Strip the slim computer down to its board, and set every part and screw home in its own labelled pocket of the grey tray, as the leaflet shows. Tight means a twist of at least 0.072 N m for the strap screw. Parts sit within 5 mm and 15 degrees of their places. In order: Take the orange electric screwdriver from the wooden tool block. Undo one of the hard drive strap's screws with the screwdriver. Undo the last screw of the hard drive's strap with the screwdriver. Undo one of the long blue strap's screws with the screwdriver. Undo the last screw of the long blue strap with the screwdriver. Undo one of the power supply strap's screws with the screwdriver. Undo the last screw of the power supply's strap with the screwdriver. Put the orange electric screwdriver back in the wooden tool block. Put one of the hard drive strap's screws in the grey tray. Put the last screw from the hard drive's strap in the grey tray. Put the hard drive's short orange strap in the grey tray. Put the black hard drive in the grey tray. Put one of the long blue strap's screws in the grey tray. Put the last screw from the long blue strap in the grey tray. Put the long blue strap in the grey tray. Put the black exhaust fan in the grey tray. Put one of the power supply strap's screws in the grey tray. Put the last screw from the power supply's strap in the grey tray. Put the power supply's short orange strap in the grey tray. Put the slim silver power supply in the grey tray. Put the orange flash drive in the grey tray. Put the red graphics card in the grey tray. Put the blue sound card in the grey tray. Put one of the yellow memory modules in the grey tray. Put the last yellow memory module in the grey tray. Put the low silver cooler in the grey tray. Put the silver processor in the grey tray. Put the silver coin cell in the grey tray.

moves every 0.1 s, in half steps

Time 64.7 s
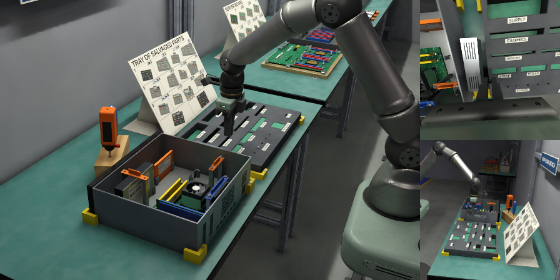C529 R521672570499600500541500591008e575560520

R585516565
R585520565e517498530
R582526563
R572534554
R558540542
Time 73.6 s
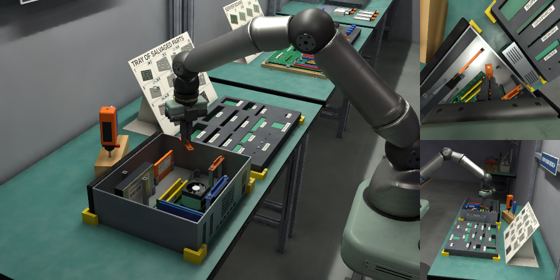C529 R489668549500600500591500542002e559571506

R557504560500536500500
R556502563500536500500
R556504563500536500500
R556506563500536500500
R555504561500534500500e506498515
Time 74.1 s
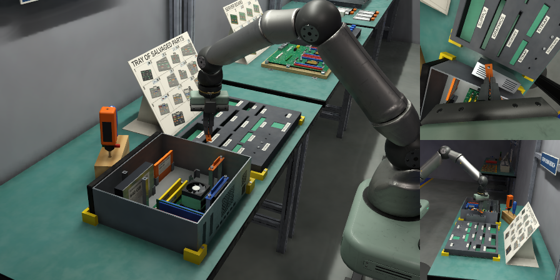C529 R504669566500600500600500508002e563568512

R555504561499534498500
R554506559499536498500
R556508563502536499500
R556512563502536499500
R556516563500536500500
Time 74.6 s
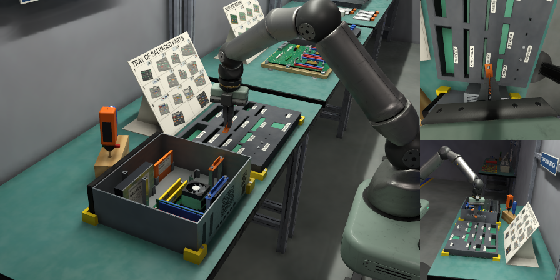C529 R520671583500600500596500474002e564569518

R558522564500528500500
R560528563500520500500
R550536555500512500500
R539546544
R522550525
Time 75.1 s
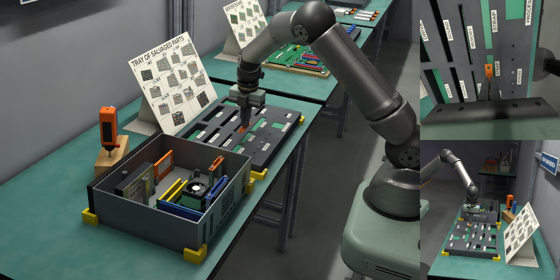C529 R534680599500600499591499458002e563573529

R509548511
R503530503
hold
hold
hold
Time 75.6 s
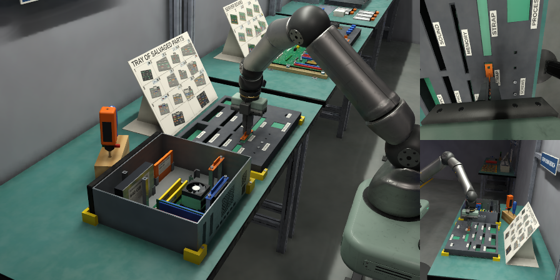C529 R535687600500600500591500458002e562576532

hold
hold
R499506498
R499512498501500502500
R500514500
R500512500
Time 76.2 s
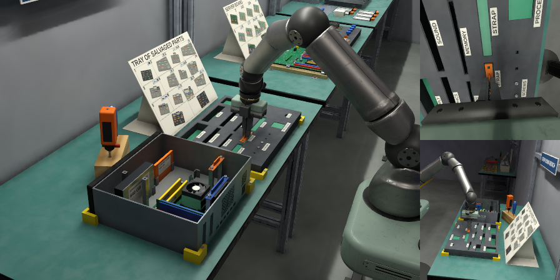C529 R535689600500600500591500458002e562577532

R500508500
hold
hold
R500500500500500500516
hold
hold
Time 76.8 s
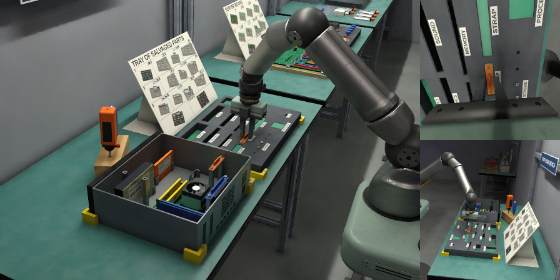C529 R535690600500600500591500458018e561577533

hold
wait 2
R499478498
R496454495
R482450479
R466458462
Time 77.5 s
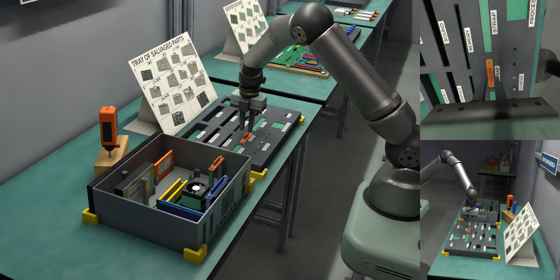C529 R533683598499600500591501458018e563573529

R450464445
R438468433500500500522
R431474427e487494445
R431478427
R430480426
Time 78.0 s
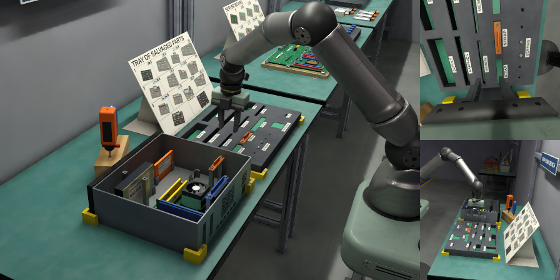C529 R517674580500600500591501458040e561570515

R430482426
R432484425
R432486425
R430486426
R430488426
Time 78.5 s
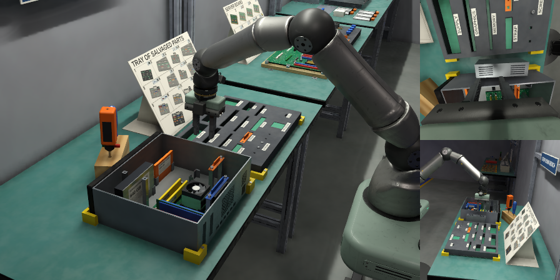C529 R498670560500600500591500458040e558572504

R430486426
R430486426
R432486425
R430486424
R430488424e473534468
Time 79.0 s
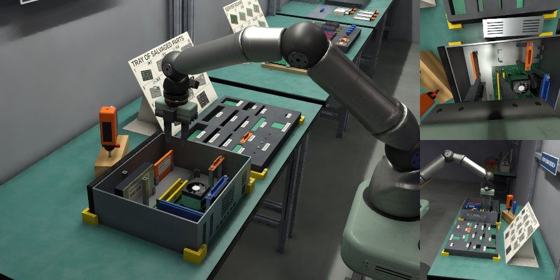C529 R479666539500600500591500458040e553577495

R430490426
R432494425500500500500
R434496428
R442504438
R456512454
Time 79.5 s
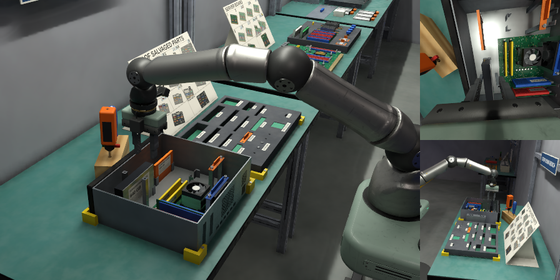C529 R461664519500600500591500458040e545589490

R475522474
R492528491
R497520499
hold
R500500500
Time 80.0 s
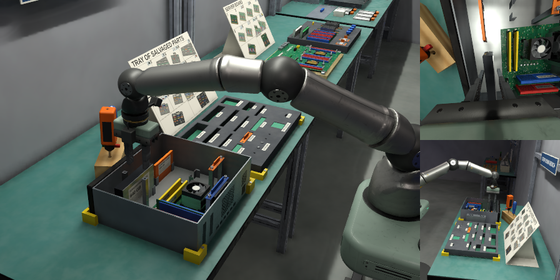C529 R457669515500600500591500458040e542594489

hold
R500502500
R500520500
R501538502
R501546502
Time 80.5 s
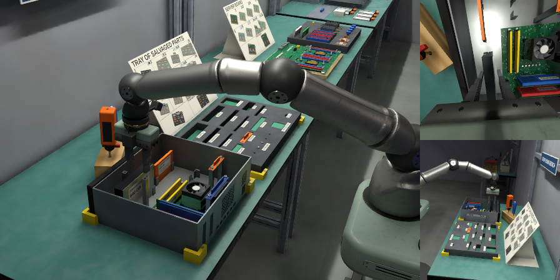C529 R457673515500600500591500458040e542595489

R500546500
R502544499
R500538500
R500524500
hold
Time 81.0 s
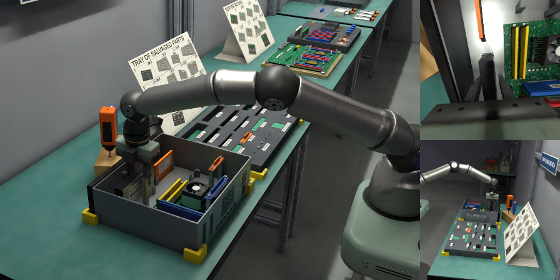C529 R457684515500600500591500458040e540599489

hold
R500498500500500500460
hold
hold
hold
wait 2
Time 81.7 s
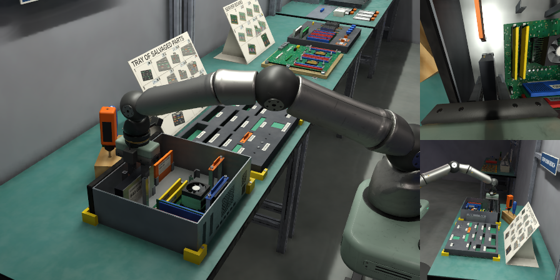C529 R458684515500600500591500458026e540599489

R500482500
R500464500
R500452500
R500446500
R500422500
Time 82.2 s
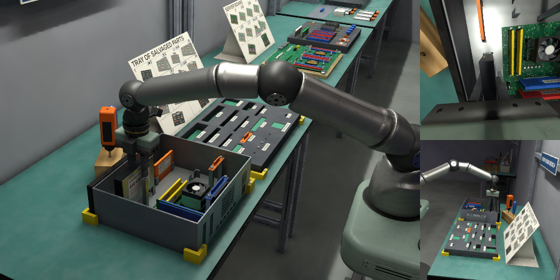C529 R458675515500600500591500458026e541595489

R500402500
R500408500
R500426500
R500458500
R500486500
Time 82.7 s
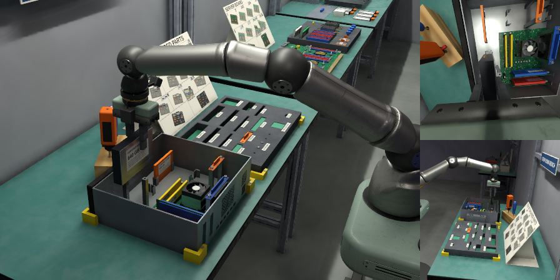C529 R458655516500600500591500458026e544589491

hold
hold
B500498500
B500490500
B499476500
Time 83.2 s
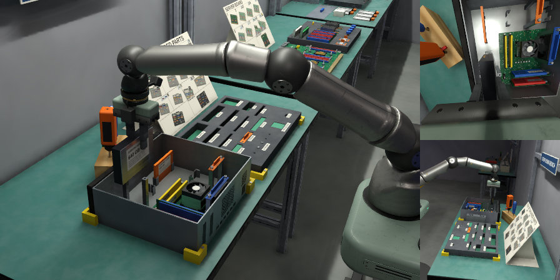C529 R458655517500600501591500458026e545590493

R502496504498500501500 B499462500
B499452500
B499449500
B500454500
B499466500
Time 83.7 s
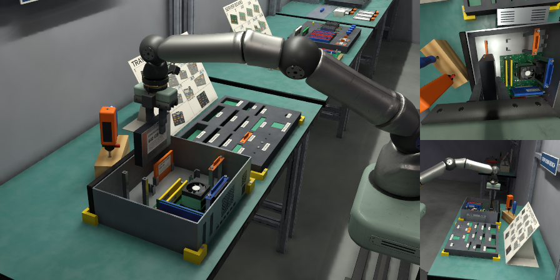C529 R468655540500600500591500458026e555589515

B499481500
hold
hold
hold
hold
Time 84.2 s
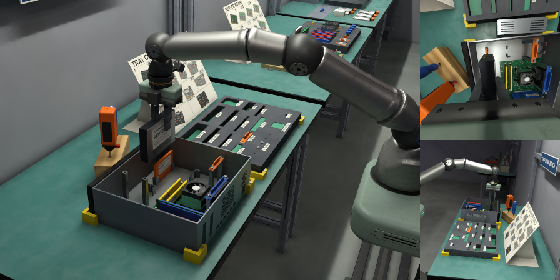C529 R470655543500600500591500458026e557590519

hold
hold
R510486522
R518476547
R528478575
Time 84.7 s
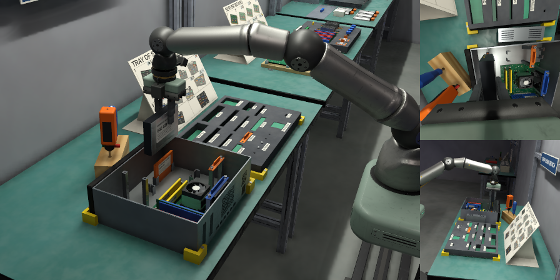C529 R473652550500600500591500458026e558587521

R534490594
R538500603
R538504603
R538506601
R538506603
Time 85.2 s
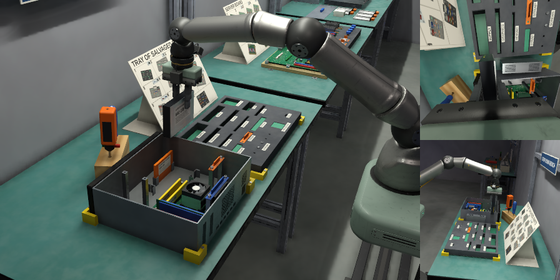C529 R483653579500600500591500458026e561583533

R538508603
R538510603
R538510603
R538510603
R538510601e500522555
